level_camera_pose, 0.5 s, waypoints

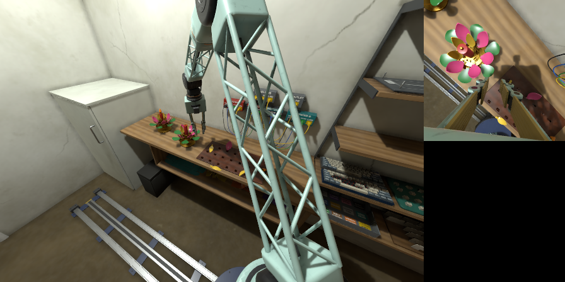R -86 525 824, 6 99 9, 99 -7 15, 36. Base. Head -20 37. Camera 682, 0 60 80, 100 0 0
R479631456506599509599493515036 B500500500 E500500

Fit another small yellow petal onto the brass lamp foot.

R499649451513598518596492474036
